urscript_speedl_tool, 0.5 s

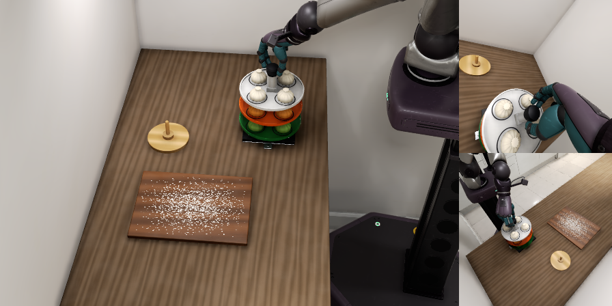R 116 1093 1429, 0 100 -1, -62 1 78, 38, tips 15 20 124, 24 73 125, 6 73 126, -10 40 65, -21 39 58. Base. Camera 1309, 0 71 71, 100 0 0

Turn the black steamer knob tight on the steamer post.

speedl(in_tool([0.000, 0.000, 0.000, 0.00, -0.01, 0.12]), a=5)
rq_move(181)
set_thumb([0.000, 0.011, 0.000])
set_index([0.000, -0.010, 0.000])
set_middle([0.000, -0.012, 0.000])
set_ring([0.000, 0.000, 0.000])
set_little([0.000, 0.000, 0.000])
set_base([0.000, 0.000, 0.000])
